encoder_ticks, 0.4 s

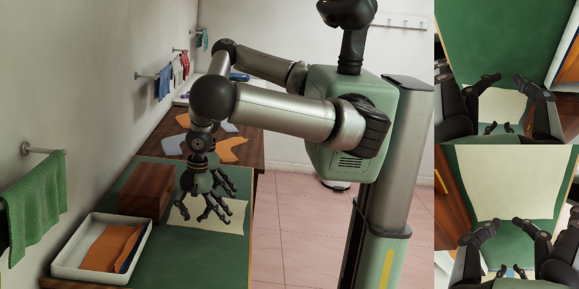R joints 104 30 -115 122 -67 1 4, 424 -118 105, 1 2 -100, -100 8 -1, 19, tips 0 -19 145, 23 102 129, 0 17 147, -23 101 130. L joints 103 17 -113 112 -68 4 -1, 441 50 104, 0 1 -100, 100 -7 0, 18, tips 0 19 145, 23 -99 132, 0 -17 146, -23 -102 129. Torso joints 740. Base. Camera 403 1212 733, -1 -94 -33, -100 -2 8
3236,2387,738,3434,1281,2056,2097,19,0,-19,145,23,102,129,0,17,147,-23,101,130,3221,2242,763,3322,1272,2098,2038,18,0,19,145,23,-99,132,0,-17,146,-23,-102,129,740,0,0,2048

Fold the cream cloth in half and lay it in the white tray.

3231,2544,692,3498,1279,2003,1994,19,0,-19,145,23,102,129,0,18,147,-23,103,129,3183,2102,783,3241,1273,2093,2105,19,0,19,145,23,-103,129,0,-17,146,-23,-102,129,739,0,0,2048
